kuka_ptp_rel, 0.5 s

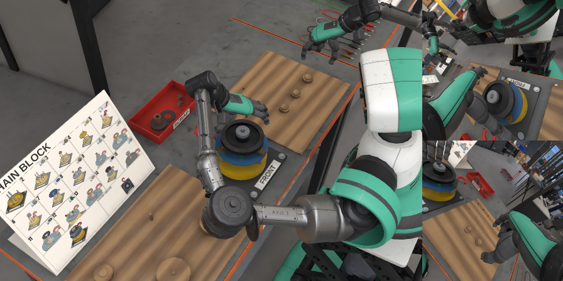R joints 127 95 -81 137 100 -82 26, 363 -264 1105, 1 1 -100, 94 34 1, 47, tips 15 4 124, 15 89 126, 7 43 74, -10 40 66, -21 39 59. L joints 116 45 -90 95 138 -90 -72, 424 99 1073, 1 1 -100, 60 80 1, 96, tips 15 34 109, 21 -127 110, 4 -128 111, -12 -127 107, -30 -123 86. Torso joints 219. Base. Camera 23 837 2048, 35 -53 -77, -83 -56 0

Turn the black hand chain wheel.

R: PTP_REL {A1 0.31, A2 -0.14, A3 0.29, A4 -0.23, A5 0.33, A6 -0.34, A7 -0.03}
R: GRIP(47.3)
L: PTP_REL {A1 5.73, A2 19.61, A3 0.27, A4 6.67, A5 0.65, A6 -6.08, A7 4.24}
SET_torso({t1 -2.3})
